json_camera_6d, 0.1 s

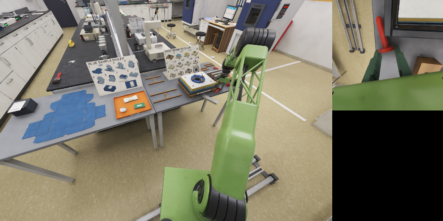R 530 -210 1107, -5 79 61, -62 -50 61, 33. Base. Head 5 49. Camera 704, 0 -66 -75
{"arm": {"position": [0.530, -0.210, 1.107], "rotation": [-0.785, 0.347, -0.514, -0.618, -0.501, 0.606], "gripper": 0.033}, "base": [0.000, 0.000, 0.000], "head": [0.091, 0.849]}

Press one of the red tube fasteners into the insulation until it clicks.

{"arm": {"position": [0.530, -0.232, 1.083], "rotation": [-0.785, 0.348, -0.513, -0.618, -0.502, 0.605], "gripper": 0.024}, "base": [0.000, 0.000, 0.000], "head": [0.090, 0.849]}
